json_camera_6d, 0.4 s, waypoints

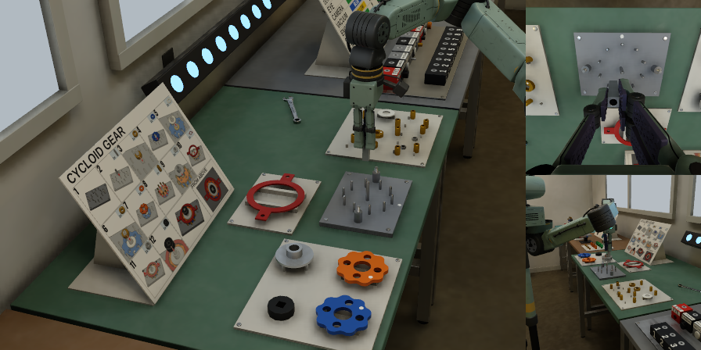R 223 -79 1576, 6 85 53, -35 51 -79, 13. Base. Camera 912, -6 -85 -52
{"arm": {"position": [0.223, -0.079, 1.576], "rotation": [0.935, 0.136, -0.328, -0.350, 0.511, -0.785], "gripper": 0.013}, "base": [0.000, 0.000, 0.000]}

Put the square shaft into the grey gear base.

{"arm": {"position": [0.226, -0.045, 1.573], "rotation": [0.935, 0.133, -0.329, -0.349, 0.507, -0.788], "gripper": 0.009}, "base": [0.000, 0.000, 0.000]}
